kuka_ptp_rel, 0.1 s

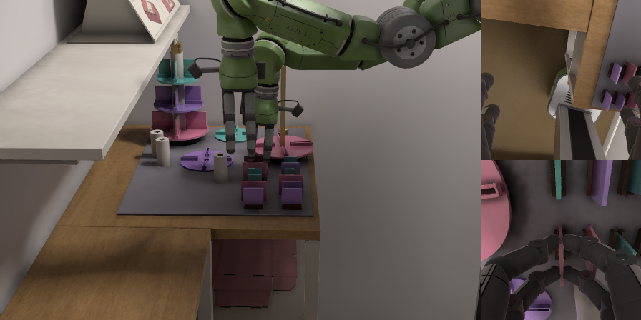R joints -25 -6 35 65 145 107 69, 468 -21 55, 9 2 -100, -21 98 0, 0, tips 18 -7 146, 18 8 146, -18 8 146, -18 -7 146. L joints 17 -32 86 58 123 144 -146, 431 301 232, 0 0 -100, 30 -95 0, 126, tips 18 74 147, 18 -74 147, -18 -74 147, -18 74 147. Torso joints 835. Base. Camera 88 1607 721, 23 -90 -37, -97 -25 -1

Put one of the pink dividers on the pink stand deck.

R: PTP_REL {A1 0.01, A2 -0.11, A3 0.17, A4 0.12, A5 -0.12, A6 0.26, A7 -0.14}
